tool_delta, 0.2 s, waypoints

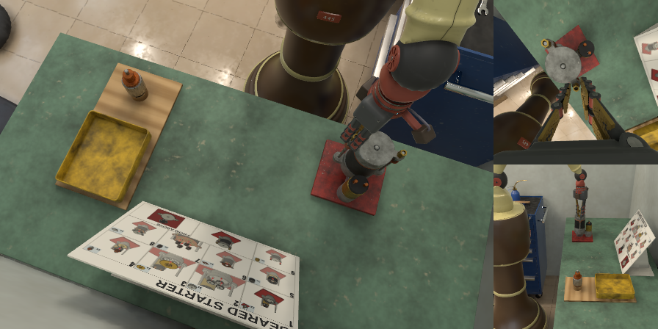R 241 687 264, 0 100 -1, -76 0 -65, 22. Base. Camera 1741, 1 96 28, 100 -1 0

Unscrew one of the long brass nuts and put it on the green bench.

R500499500500500500478 B500500500
